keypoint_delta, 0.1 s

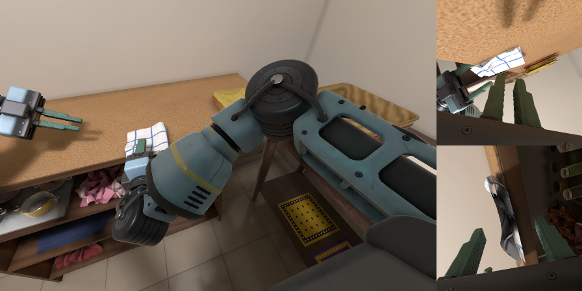R -200 333 303, -32 17 93, 5 99 -16, 65. L -383 264 347, 83 50 25, 7 -53 84, 13. Base. Head -19 45. Camera 1191, 0 70 71, 100 0 0

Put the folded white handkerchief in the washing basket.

R500500500502539493498461506 L500500500 B500500500 E501500
